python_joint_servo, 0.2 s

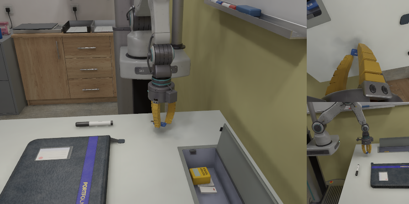R joints -5 50 113 17 6, 450 38 790, 0 0 -100, -1 -100 0, 27. Torso joints 490. Camera 1303 -71 1275, -90 9 -43, 10 100 0
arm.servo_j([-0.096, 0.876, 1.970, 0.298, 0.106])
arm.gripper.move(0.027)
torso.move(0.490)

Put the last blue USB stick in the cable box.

arm.servo_j([-0.105, 0.864, 1.944, 0.336, 0.115])
arm.gripper.move(0.023)
